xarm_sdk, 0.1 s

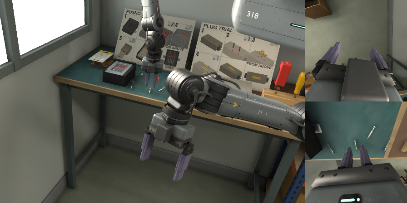R 9 -493 44, 0 0 -100, -53 85 0, 25. L 512 -45 165, 27 3 -96, 1 -100 -3, 94. Base. Camera 964 244 659, -69 -52 -51, -64 76 10
right.set_servo_cartesian([8.5, -492.6, 44.0, -179.9, -0.2, -148.2])
right.set_gripper_position(228)
left.set_servo_cartesian([511.9, -44.8, 165.3, -178.4, -15.9, -0.1])
left.set_gripper_position(850)
base.move(0.0, 0.0, 0.0)

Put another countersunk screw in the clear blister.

right.set_servo_cartesian([8.5, -492.6, 28.5, -179.9, -0.2, -147.7])
base.move(0.0, 0.1, 0.0)
